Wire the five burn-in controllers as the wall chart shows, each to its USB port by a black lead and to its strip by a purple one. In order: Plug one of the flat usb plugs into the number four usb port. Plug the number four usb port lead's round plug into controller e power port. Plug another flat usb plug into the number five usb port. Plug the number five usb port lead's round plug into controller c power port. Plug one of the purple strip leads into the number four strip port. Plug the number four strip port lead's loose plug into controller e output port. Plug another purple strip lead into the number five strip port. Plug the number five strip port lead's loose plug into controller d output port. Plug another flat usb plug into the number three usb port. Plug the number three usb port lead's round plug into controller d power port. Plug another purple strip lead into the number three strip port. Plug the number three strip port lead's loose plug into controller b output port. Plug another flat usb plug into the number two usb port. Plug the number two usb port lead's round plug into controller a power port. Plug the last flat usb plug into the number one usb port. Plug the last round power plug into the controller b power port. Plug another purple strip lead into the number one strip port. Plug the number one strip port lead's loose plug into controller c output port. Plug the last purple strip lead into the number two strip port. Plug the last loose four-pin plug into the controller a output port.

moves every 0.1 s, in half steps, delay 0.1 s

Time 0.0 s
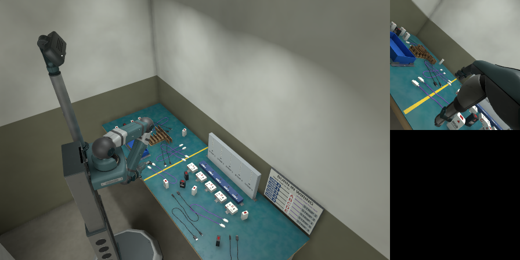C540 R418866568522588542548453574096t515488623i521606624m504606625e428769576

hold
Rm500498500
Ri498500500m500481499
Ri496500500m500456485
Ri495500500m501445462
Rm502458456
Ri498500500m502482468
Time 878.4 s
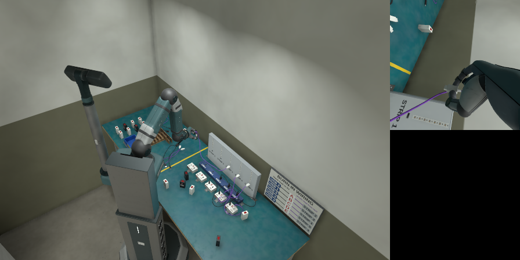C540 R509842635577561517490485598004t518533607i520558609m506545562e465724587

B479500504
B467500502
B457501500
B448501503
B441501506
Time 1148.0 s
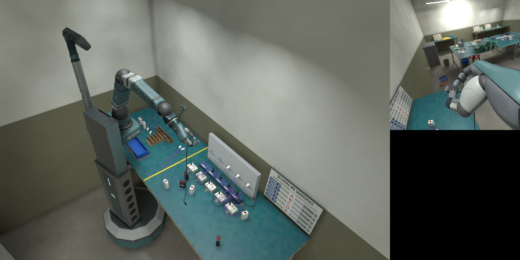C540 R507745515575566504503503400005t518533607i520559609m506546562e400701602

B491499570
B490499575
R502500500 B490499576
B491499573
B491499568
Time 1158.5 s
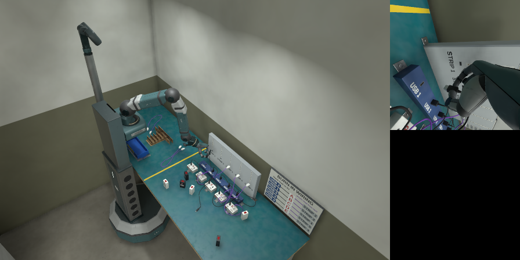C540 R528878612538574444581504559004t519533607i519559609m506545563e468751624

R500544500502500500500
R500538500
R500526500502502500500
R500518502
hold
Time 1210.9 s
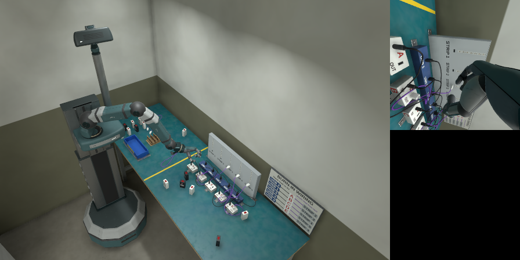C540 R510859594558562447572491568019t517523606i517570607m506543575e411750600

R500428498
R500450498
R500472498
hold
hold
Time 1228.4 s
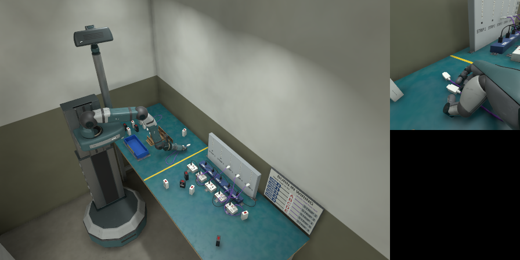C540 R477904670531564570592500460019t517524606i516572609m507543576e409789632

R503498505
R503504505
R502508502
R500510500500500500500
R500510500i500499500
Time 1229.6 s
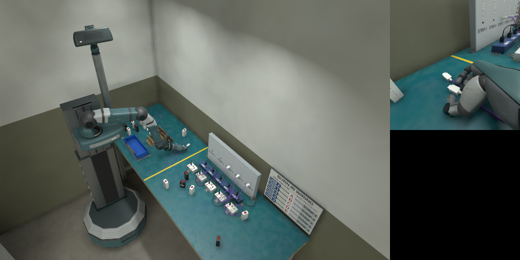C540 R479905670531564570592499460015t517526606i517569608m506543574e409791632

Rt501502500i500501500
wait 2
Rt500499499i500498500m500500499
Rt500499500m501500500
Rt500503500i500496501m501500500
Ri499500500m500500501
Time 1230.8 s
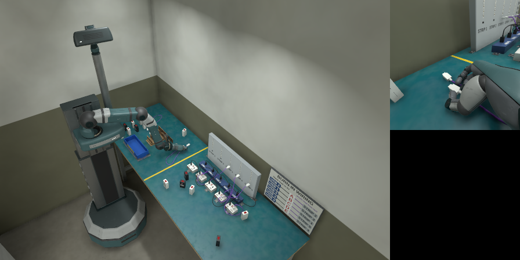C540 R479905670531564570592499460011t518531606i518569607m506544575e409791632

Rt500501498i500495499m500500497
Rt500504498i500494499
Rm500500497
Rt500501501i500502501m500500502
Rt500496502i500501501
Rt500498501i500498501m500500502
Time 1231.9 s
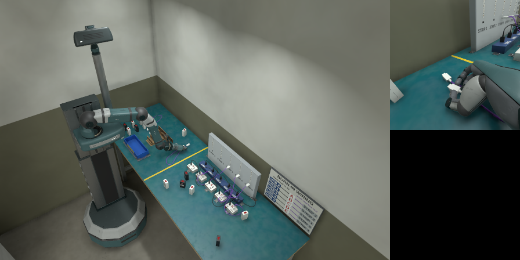C540 R479905670531564570592499460006t518534605i518564606m506544571e409791632

Rt500501500i500498500m500500501
Rt500503499i500495499m500500497
hold
Ri501495499m500500497
Rm500500497
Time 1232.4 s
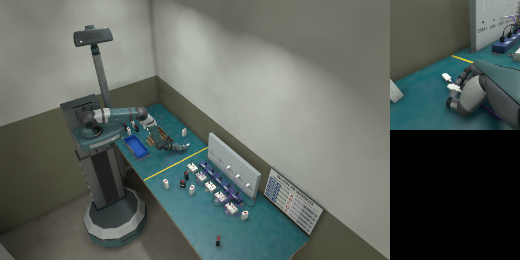C540 R479905670531564570592499460005t518535605i518564606m506544570e409791632

Rt501503499m500500497
Rm500500497
Rm500500497
Rt500503499i500495499m500500497
Rm500500497
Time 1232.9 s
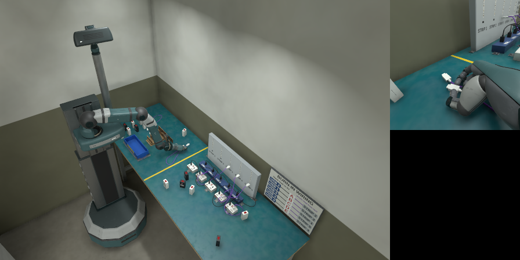C540 R479905670531564570592499460004t518536605i518564607m506544566e409791632

R496504501
R496500501m500501498
R496498501
hold
Rt500502499i500497499
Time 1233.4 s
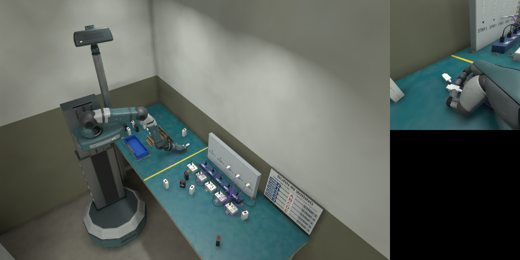C540 R478905671531564570592500460004t518535605i518563607m506545563e409790633

Rt500501500i500498499m500500501
Rm500499502
R500498498t501503499i501496499m500499503
R500490498t501508496i502492496
R500482498t501512494i502488494m500500501
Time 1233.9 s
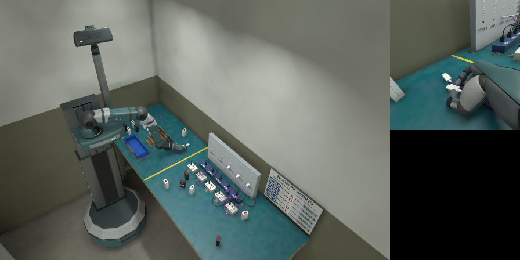C540 R478905670531564570592500460004t518535606i518563607m506544565e409789633

R500476500m500501499
R500476502m500501498
R498478502
R500484502
R500492500
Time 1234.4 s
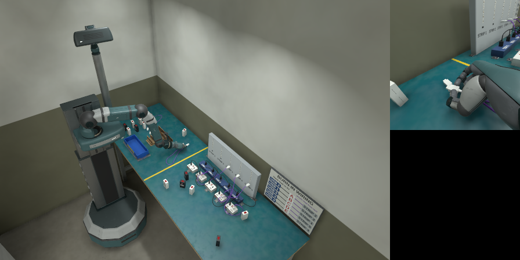C540 R478899670531564570592500460004t518535606i518562607m506545564e410784633

hold
hold
R500506500
R500512500t501509496i502491496m500500499
R500518500t501507497i501493497
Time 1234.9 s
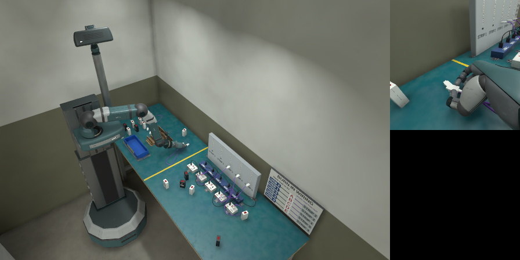C540 R478899671531564570592500460004t518535606i518563607m506545563e410785633

R500522500t501505497i501494497
R498524500t501504498i501495498
R498522500t501503498i501496498
R500518498t500502499
R500512498i500497498
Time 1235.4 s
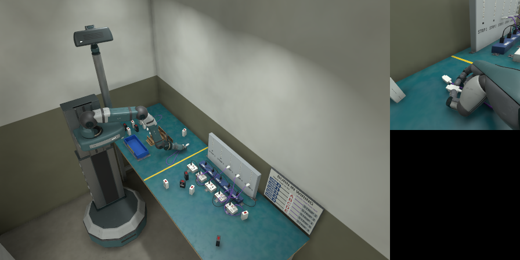C540 R478905671530564570592500460004t518535606i518562608m506545563e409790633

Ri500497499m500500501
Rt500504499
Ri500497499
Rt500505498i500496499
hold
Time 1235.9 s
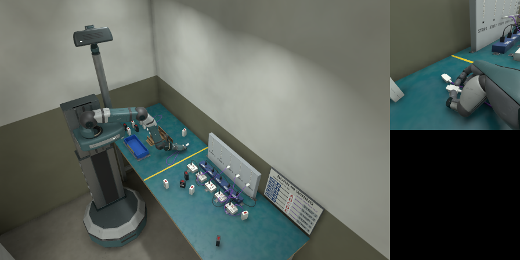C540 R478905671531564570592499460004t518534606i518562607m506545563e409791633

R498506498t500502499i500499499m500499502
Rt500496500i500504500m500500506
Rt499492501i499507501m500498508
Rt500491501i499508501m500499508
Ri498508502m500499505
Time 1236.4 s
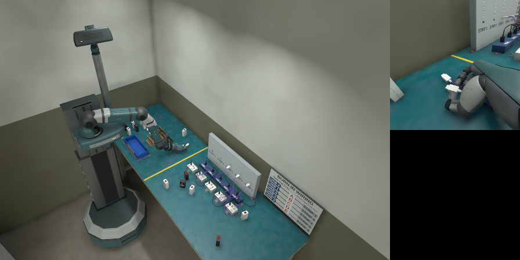C540 R478905671531564570592499460009t517529606i518563606m506543570e409791633

Rt500497500i498508502m500500504
Rm500501504
Rt500501500i498507503m500502505
hold
hold
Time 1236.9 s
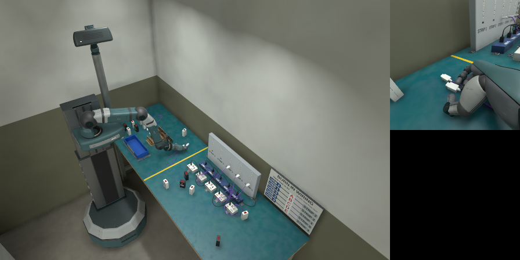C540 R478905670531564570592499460015t517525607i518568607m506543575e409791632

R500500502i498506502
R500494502
R500484502
R497474504
R494476497i500497499m500500498
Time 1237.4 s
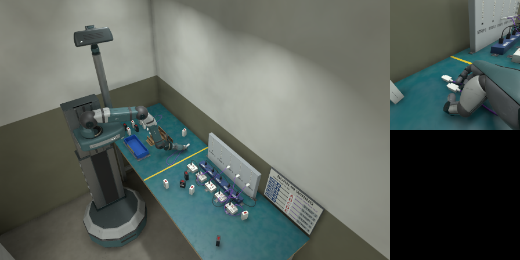C540 R478902670531564570592500460018t517526607i516574609m506544577e410787632

R488484488500502500500i501496499
R482486477i501496499m500499498
R477484470500504500500
R478484472
R483490479500502500500
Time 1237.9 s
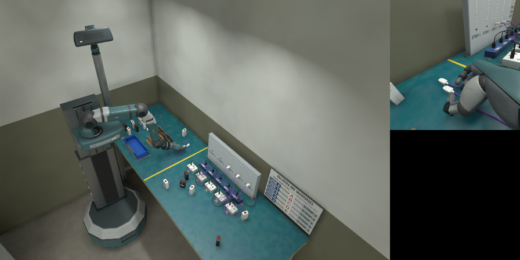C540 R474898664532564569591500458016t517526607i517569608m506543575e411781631

hold
R498500498
hold
hold
R497504495495498503500
R495508491489496506500
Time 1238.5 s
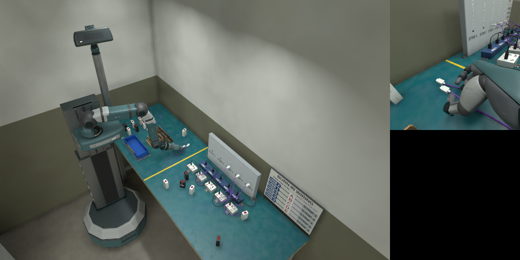C540 R473898663532565569591500458016t517526607i517569608m506543575e411780630

R494514487481492507500
R492518485474488510500
R492522487476488510500
R496522489483492507500
R499524494491496505500
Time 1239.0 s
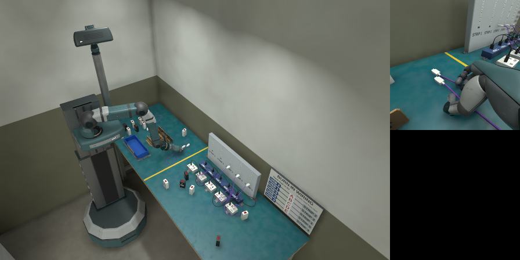C540 R470903659521579558594500466016t517526607i517569608m506543575e411778629

R504520501496498501500
R507514507
R512506512500498500500
R517504517
R521504520500498500500t499499500
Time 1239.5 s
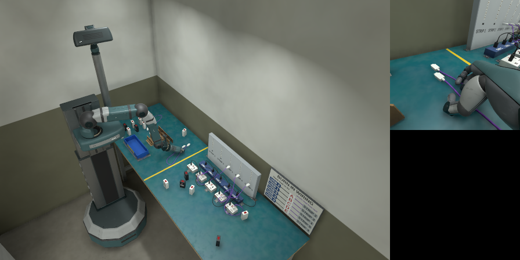C540 R473906661520580557595500468015t518526606i517568607m506543575e411782629

R521504520
R519504519500498500500i499501501
R519504521
R519504521500498500500t499500501
R519504521500498500500
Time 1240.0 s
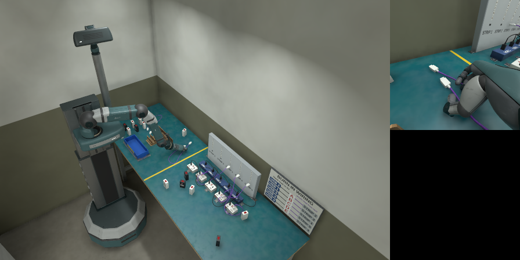C540 R478906666519580557595500469016t517525606i517568607m506543575e411784631

R517504519
R514504516
R510504512
R505506507500500500500
Ri499502501
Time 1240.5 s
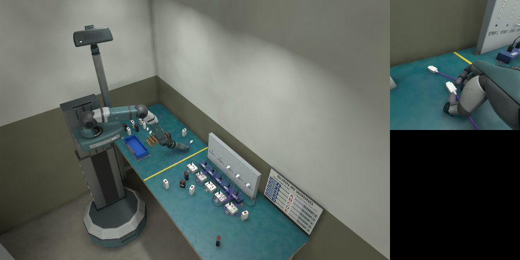C540 R481906669518580557595500470016t517525606i517568608m506543575e410785632

hold
Rt499500501
Rt500505501i500496501
Rt500505500
R502506502i501495500
Ri501494500
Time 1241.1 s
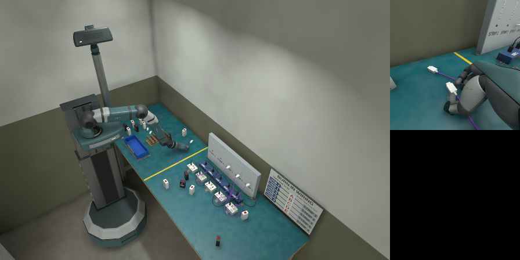C540 R481906669518580557595500470011t518529607i517566608m506543575e410786632

Rt500502500
Ri500495500
Rt500503500i500495500
Rt500503500i501494500
Rt500498500
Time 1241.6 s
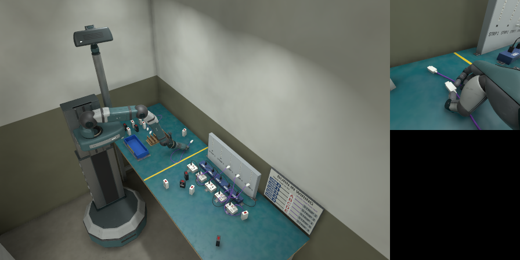C540 R482906669518580557595500470005t518532607i518560608m506543574e410786632

Rt500500499i500499499
Rt500503499i500497498m500500499
Rt500506498i500495497m500500497
Rt500506498
Ri501495498m500500497
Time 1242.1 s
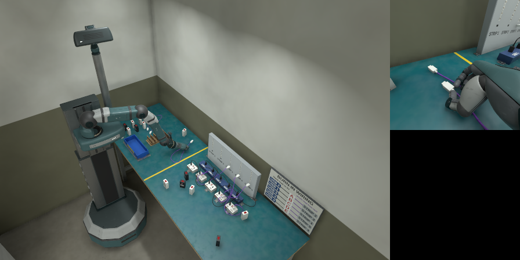C540 R482906669518580557595500470001t518534605i519557607m506543573e410786632

Ri501495498m500500497
Rt500504499m500500497
Rm500500497
Ri501494498m500500497
hold
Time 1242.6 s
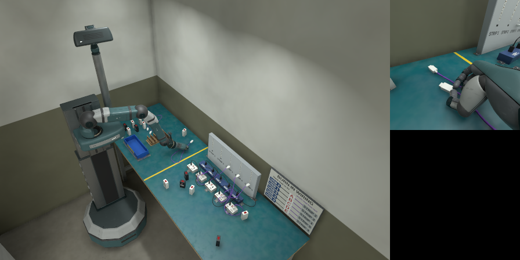C540 R482906669518580557595500470000t518535606i519556607m506543567e410786632

Rt501505498m500500497
hold
R496496501
R496490501m500501498
R498482500t500504498
R500474500t500503499i500496498
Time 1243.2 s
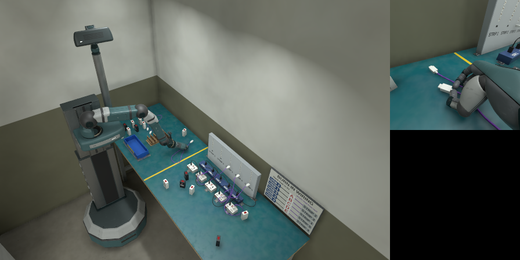C540 R481905669518580557595500470000t518535606i519556608m506544564e410785632

R500470500t500502500i500497499m500500501
R500474500t500501500i500499500m500500502
R500484500t500501500i500499500
Rt500503501i501497500m500499510
R500498502t500503501i500498501
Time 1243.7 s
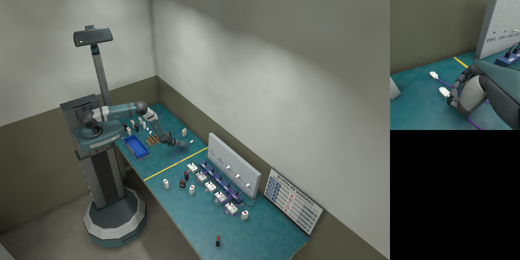C540 R481899669518580557595500470000t518538605i519552607m506544565e410779632

Rt500504501
Rt500502500i499500500
Rt500502499i500497499m500501500
Ri501497498m500500497
Rm500500498
R500492500t500500499i500500499m500499498
R500480500t500493500i499508500m500500501
R500460500t500487500i498516500m500500502
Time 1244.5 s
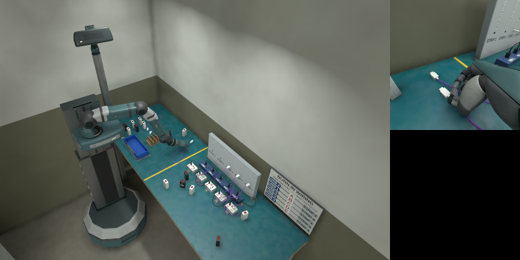C540 R481898669518580558595500470000t517539606i519552608m507543571e410777632

R498438500t500485501i498517500
R500414500t499489502m500500502
R500398500t499495500
R500392500
R500390500
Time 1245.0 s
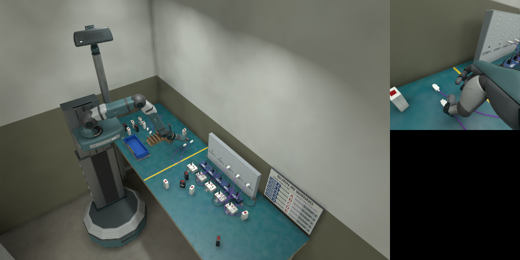C540 R481878669518580558595500470018t517524607i517570608m507543574e407756630

R501400492500502500500
R506416477500504500500
R512436453500510500500
R517458432502514500500
R519476412502518500500
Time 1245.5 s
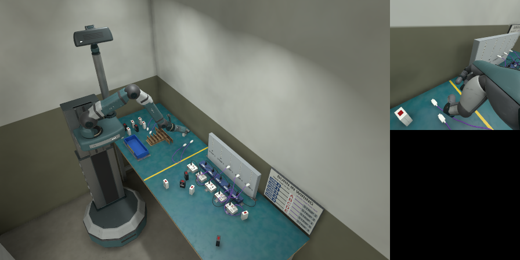C540 R483856662521579557594500465018t517524607i517570608m507543574e402739624

R521486400502520500500
R518492391500520498500
R514492389500520498500
R508494388502522498500
R504494387502522498500
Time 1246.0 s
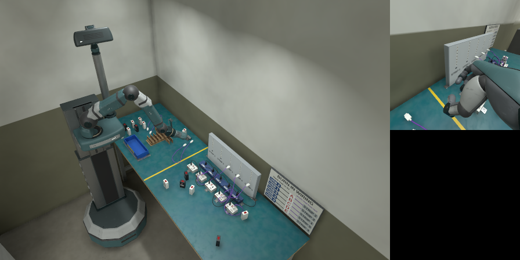C540 R488852635532578554586500449018t517524607i517570608m507543574e403736611

R501494387500522498500
R499492386500522498500
R493492385500522500500
R488494387500522500500
R484494388502522498500
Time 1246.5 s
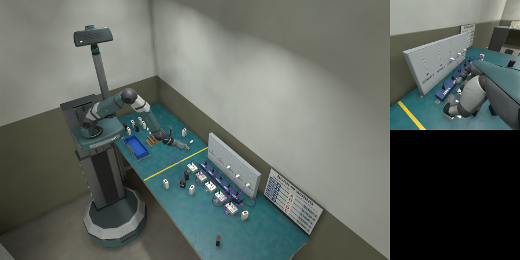C540 R487850606542577548575500434018t517524607i517570608m507543574e402733598

R482492390502522498500
R476492389500522498500
R472494390500522498500
R467494391500522498500
R465492393500522498500
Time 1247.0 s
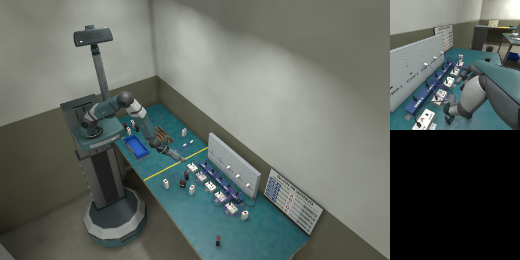C540 R482849578553575539560500420018t517524607i517570608m507543574e399731585

R461492394500522498500
R454494395500524498500
R450494396500524498500
R448492400500522498500
R445492402500522498500
